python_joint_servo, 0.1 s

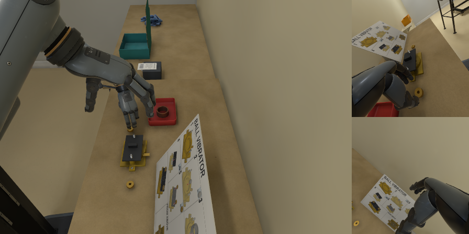R joints 75 73 -30 112 -101 101 -129, 483 -148 473, 0 0 -100, 100 0 0, 96, tips 17 -13 122, 29 106 123, 6 107 125, -18 107 121. L joints 18 83 -45 122 96 -39 -42, 437 243 61, 0 -1 -100, -33 95 -1, 43, tips 16 -17 124, 26 -77 125, 6 -77 124, -13 -40 66. Torso joints 753. Base. Camera 552 -531 778, 9 73 -68, 99 -13 -1
right.servo_j([1.304, 1.280, -0.531, 1.958, -1.758, 1.758, -2.252])
right.gripper.move(0.096)
right.move_thumb(0.017, -0.013, 0.122)
right.move_index(0.029, 0.106, 0.123)
right.move_middle(0.006, 0.107, 0.125)
right.move_ring(-0.018, 0.107, 0.121)
left.servo_j([0.319, 1.451, -0.784, 2.126, 1.670, -0.684, -0.741])
left.gripper.move(0.043)
left.move_thumb(0.016, -0.017, 0.124)
left.move_index(0.026, -0.077, 0.125)
left.move_middle(0.006, -0.077, 0.124)
left.move_ring(-0.013, -0.040, 0.066)
torso.move(0.753)
base.move(0.000, 0.000, 0.000)

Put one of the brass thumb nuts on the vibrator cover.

right.servo_j([1.305, 1.278, -0.532, 1.957, -1.759, 1.758, -2.253])
left.servo_j([0.321, 1.447, -0.785, 2.123, 1.667, -0.686, -0.740])
left.move_thumb(0.016, -0.016, 0.123)
left.move_index(0.027, -0.076, 0.125)
left.move_ring(-0.013, -0.041, 0.066)
